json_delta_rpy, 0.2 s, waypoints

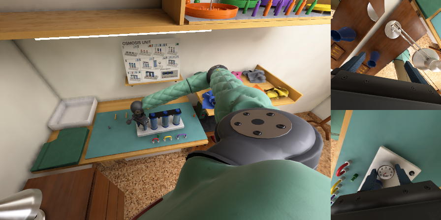R 637 -299 76, 0 -1 -100, 97 24 0, 51. L 470 496 513, 0 0 -100, 0 -100 0, 110. Base. Head -43 46. Camera 119 -53 839, 50 -47 -73, -68 -73 0

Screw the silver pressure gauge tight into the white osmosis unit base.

{"right": {"position": {"x": 0.4, "y": 0.3, "z": -0.1}, "rotation": {"roll": -0.1, "pitch": 0.1, "yaw": 2.0}, "grip": 0.36}, "head": {"pan": 0.1, "tilt": 0.0}}
